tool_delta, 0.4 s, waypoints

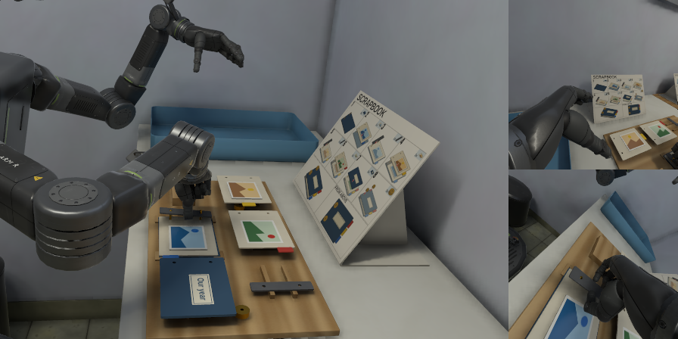R -95 491 981, 12 99 4, -16 -2 99, 10, tips 17 29 107, 18 64 108, 7 45 65, -10 43 57, -21 41 52. L -73 229 1352, 33 66 -68, -94 28 -18, 96, tips 15 12 123, 21 -106 124, 4 -106 125, -13 -107 122, -28 -104 102. Base. Camera 521, 3 36 93, 100 -10 0

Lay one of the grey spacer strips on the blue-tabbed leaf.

R501500506500500500490t500503499i501495498m500500500r500500500l500500500 L500500500500500500500t500500500 B500500500
